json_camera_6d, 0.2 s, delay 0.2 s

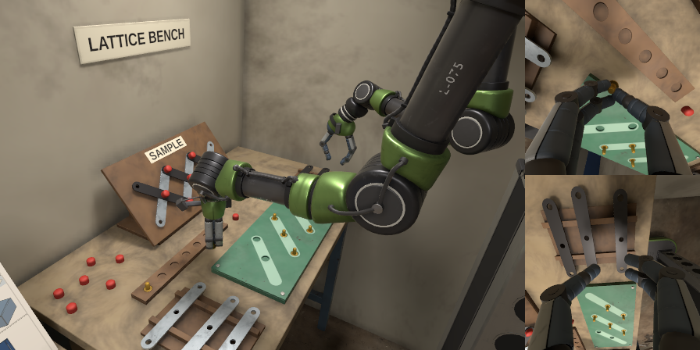R 250 -58 1180, -4 88 47, 90 24 -38, 34, tips 0 -26 145, 12 25 146, -12 25 146. L -120 164 871, -4 88 47, -11 -47 88, 0, tips 0 8 144, 12 -11 147, -12 -3 144. Base. Camera 613, 5 -88 -47
{"right": {"position": [0.250, -0.058, 1.180], "rotation": [0.443, -0.405, 0.800, 0.895, 0.240, -0.375], "gripper": 0.034, "thumb": [0.000, -0.026, 0.145], "index": [0.012, 0.025, 0.146], "middle": [-0.012, 0.025, 0.146]}, "left": {"position": [-0.120, 0.164, 0.871], "rotation": [-0.993, 0.012, -0.115, -0.107, -0.472, 0.875], "gripper": 0.000, "thumb": [0.000, 0.008, 0.144], "index": [0.012, -0.011, 0.147], "middle": [-0.012, -0.003, 0.144]}, "base": [0.000, 0.000, 0.000]}

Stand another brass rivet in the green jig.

{"right": {"position": [0.250, -0.058, 1.180], "rotation": [0.443, -0.406, 0.799, 0.895, 0.240, -0.375], "gripper": 0.034, "thumb": [0.000, -0.026, 0.145], "index": [0.012, 0.025, 0.146], "middle": [-0.012, 0.025, 0.146]}, "left": {"position": [-0.024, 0.141, 0.929], "rotation": [-0.994, 0.014, -0.110, -0.103, -0.477, 0.873], "gripper": 0.000, "thumb": [0.000, 0.002, 0.141], "index": [0.012, -0.001, 0.143], "middle": [-0.012, -0.001, 0.144]}, "base": [0.000, 0.000, 0.000]}
